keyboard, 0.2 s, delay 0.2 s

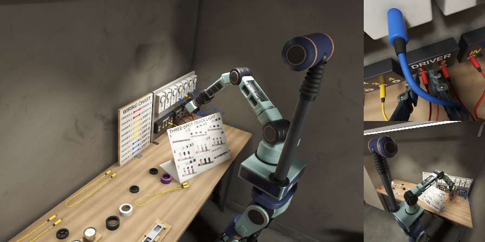R 81 926 1766, -53 78 33, 54 1 84, 25. Base. Camera 1036, 5 48 88, 99 -10 0

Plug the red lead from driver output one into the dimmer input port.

> d15 r21 s9
